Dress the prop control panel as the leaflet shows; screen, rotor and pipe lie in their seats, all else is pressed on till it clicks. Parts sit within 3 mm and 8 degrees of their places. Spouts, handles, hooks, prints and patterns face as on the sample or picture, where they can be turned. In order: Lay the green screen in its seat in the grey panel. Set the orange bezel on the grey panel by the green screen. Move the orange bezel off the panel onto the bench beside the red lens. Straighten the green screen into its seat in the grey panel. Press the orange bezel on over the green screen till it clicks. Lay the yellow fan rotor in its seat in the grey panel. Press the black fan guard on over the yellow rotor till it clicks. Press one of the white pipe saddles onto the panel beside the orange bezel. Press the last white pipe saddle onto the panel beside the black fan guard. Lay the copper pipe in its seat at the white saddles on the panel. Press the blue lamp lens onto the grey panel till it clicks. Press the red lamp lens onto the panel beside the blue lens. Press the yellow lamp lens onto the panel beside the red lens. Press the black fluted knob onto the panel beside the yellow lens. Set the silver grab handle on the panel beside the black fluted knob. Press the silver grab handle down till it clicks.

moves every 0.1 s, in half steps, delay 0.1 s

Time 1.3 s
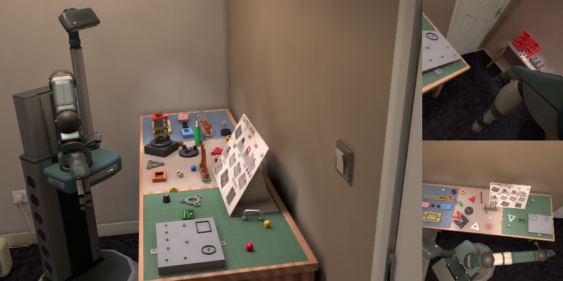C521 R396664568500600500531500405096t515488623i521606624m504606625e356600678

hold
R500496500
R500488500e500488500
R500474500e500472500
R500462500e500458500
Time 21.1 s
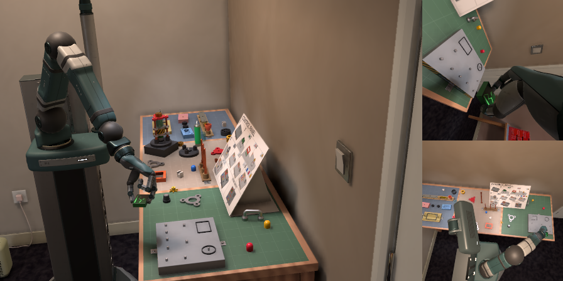C521 R441669570493582444599498485023t515520624i516571625m506545563e372562644

R600538537500484498500t501510498i501489498
R599536541501484496500t501512498i501488497
R596536544501486496500t501513498i501486497
R593538548502486499500t501515497i501485496
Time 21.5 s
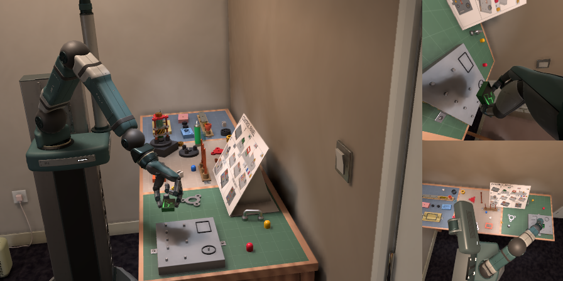C521 R461677576500583444600498496022t515521624i516571625m506545563e384569642

R590540551502486499500
R583544549500486498500
R555546534
R526546519500496498500
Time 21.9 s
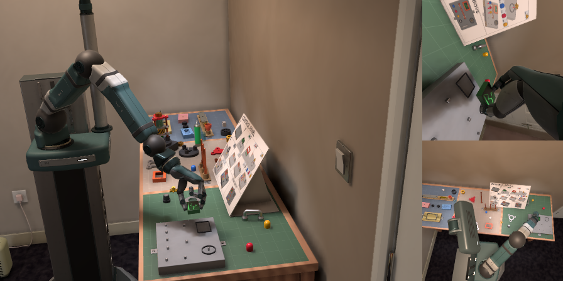C521 R480686586506584445600497506022t515521624i515570625m506545563e395578642

R508530508
Rt500510498i502491498
Rt500506499i502495499
hold
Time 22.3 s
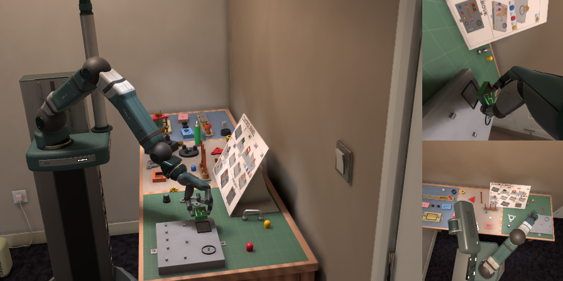C521 R483692588507584446600496507022t515521624i515570625m506545563e399583642

Ri501494499
hold
hold
R505520495501500504500
R511538490502500507500
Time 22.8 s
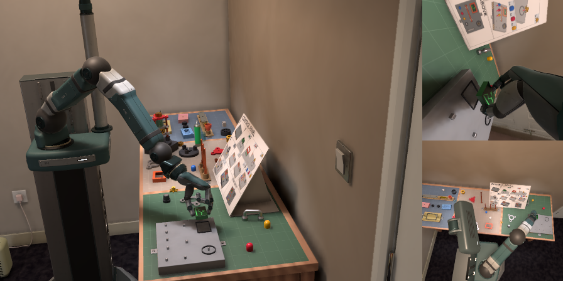C521 R483692588508584446600496508023t515520624i516571625m506545563e399583642

R511544490503500505500
R505536495501500502500
R502530500
R500528502
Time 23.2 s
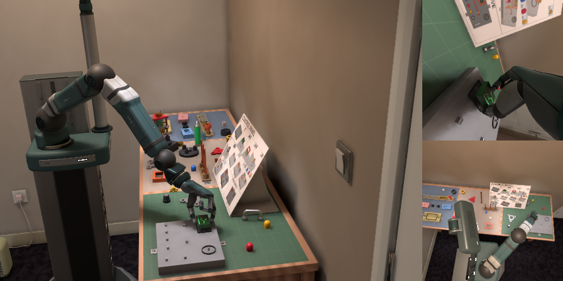C521 R485700587505585447600499508023t515520624i516571625m506545563e402589639

R500518500
hold
Rt501508499i501492499
Rt501510499i501490498
